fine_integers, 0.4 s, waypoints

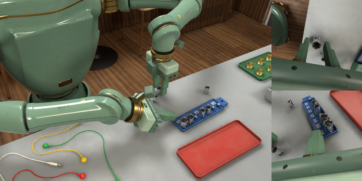R 631 155 24, 26 85 -46, 96 -29 0, 0. L 511 208 27, 0 0 -100, 100 -7 0, 33. Camera 1001 -233 575, -62 44 -65, 58 82 0
63052,15529,2403,-18138,-13426,-11113,0,51092,20814,2718,22946,21417,35,3286

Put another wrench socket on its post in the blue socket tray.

63049,15576,2004,-18228,-13453,-11008,0,51084,20837,2518,22920,21428,47,0
